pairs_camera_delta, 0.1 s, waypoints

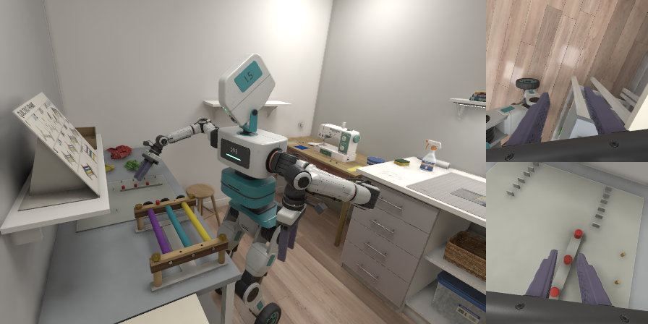R -618 91 1441, -50 85 -16, -70 -29 65, 34. L 139 286 792, -7 94 35, -53 26 -81, 60. Base. Camera 709, 7 -93 -35

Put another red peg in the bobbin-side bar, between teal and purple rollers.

R: position x=-4 y=+5 z=+3 rotation rx=-0.1 ry=-0.2 rz=+0.5 | L: position x=+0 y=+0 z=+1 | base forward=+0 left=+0 turn_left=+0.0
